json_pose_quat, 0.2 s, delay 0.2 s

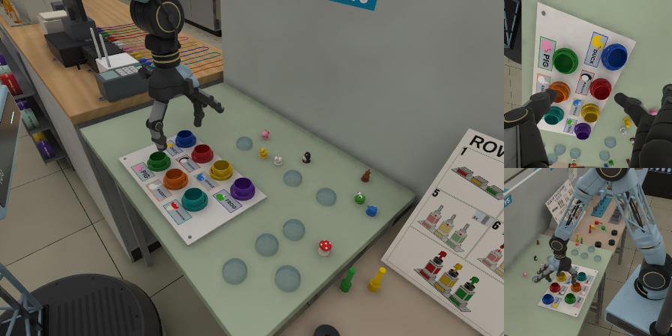R 516 101 110, 4 -3 -100, 87 49 2, 106, tips 0 -70 176, 30 125 157, 0 60 178, -30 125 157. Base. Camera 381 -567 548, 35 67 -65, 90 -44 2
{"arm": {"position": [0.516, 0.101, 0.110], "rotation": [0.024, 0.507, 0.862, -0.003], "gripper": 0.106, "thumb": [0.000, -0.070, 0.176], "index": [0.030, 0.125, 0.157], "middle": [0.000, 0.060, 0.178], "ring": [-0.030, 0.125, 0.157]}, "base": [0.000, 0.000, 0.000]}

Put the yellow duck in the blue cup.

{"arm": {"position": [0.567, 0.085, 0.111], "rotation": [0.034, 0.381, 0.924, -0.006], "gripper": 0.076, "thumb": [0.000, -0.056, 0.175], "index": [0.030, 0.125, 0.156], "middle": [0.000, 0.041, 0.170], "ring": [-0.030, 0.125, 0.156]}}
